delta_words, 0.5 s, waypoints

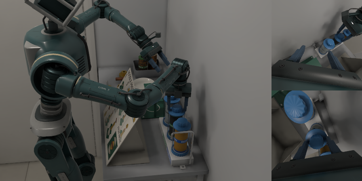R 179 867 1273, 0 100 -1, 99 0 -13, 62. L 128 780 1510, 60 67 -44, -58 -1 -81, 77. Base. Camera 1070, 0 52 85, 100 1 0

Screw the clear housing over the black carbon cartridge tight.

R left 14 up 87 near 3 tipaway 8 ccw 12 tipright 15 L right 0
